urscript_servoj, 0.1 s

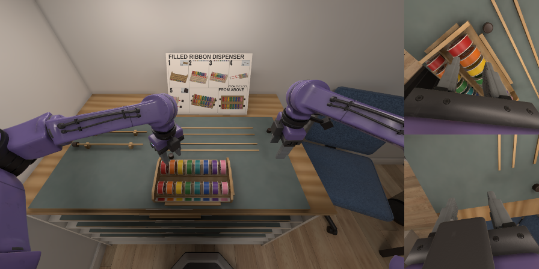R joints 112 62 75 111 -43 -110 -6, 467 -258 146, 0 0 -100, 100 0 0, 57. L joints 98 40 86 110 -49 -108 -33, 452 108 116, 0 0 -100, 69 -73 0, 42. Torso joints 700. Base. Camera 129 0 594, 66 0 -75, 0 -100 0
servoj([1.9527, 1.0802, 1.3032, 1.9460, -0.7571, -1.9198, -0.1091]) # right
rq_move(99) # right
servoj([1.7191, 0.7062, 1.4936, 1.9234, -0.8576, -1.8787, -0.5721]) # left
rq_move(140) # left
set_torso([0.700])
set_base([0.000, 0.000, 0.0000])

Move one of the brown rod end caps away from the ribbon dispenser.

servoj([1.9555, 1.0792, 1.3035, 1.9443, -0.7522, -1.9236, -0.1079]) # right
servoj([1.6574, 0.6908, 1.5547, 1.8131, -0.8648, -1.9399, -0.9368]) # left
set_torso([0.698])
set_base([0.000, 0.000, -0.0004])
